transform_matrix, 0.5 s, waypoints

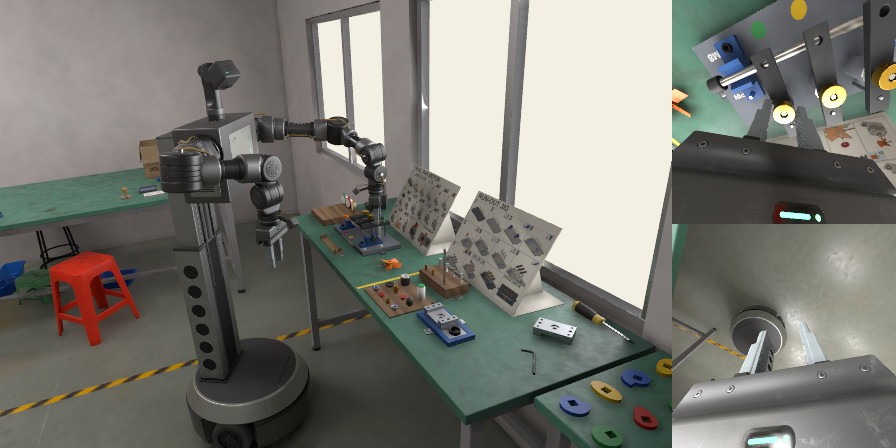R 364 -433 217, 0 0 -100, -17 -98 0, 41. L 610 200 102, 0 0 -100, 8 100 0, 33. Base. Camera 802 -1638 810, -19 91 -36, 98 17 -7
right matrix: 0.985 -0.174 -0.002 0.364 -0.174 -0.985 0.001 -0.433 -0.003 -0.001 -1.000 0.217; gripper: 0.041
left matrix: -0.997 0.078 0.000 0.610 0.078 0.997 0.003 0.200 0.000 0.003 -1.000 0.102; gripper: 0.033
base: 0.000 0.000 0.000

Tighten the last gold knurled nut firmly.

right matrix: 0.985 -0.174 -0.002 0.364 -0.174 -0.985 0.000 -0.433 -0.002 0.000 -1.000 0.217
left matrix: -0.932 -0.362 -0.002 0.610 -0.362 0.932 0.004 0.201 0.000 0.004 -1.000 0.101; gripper: 0.000
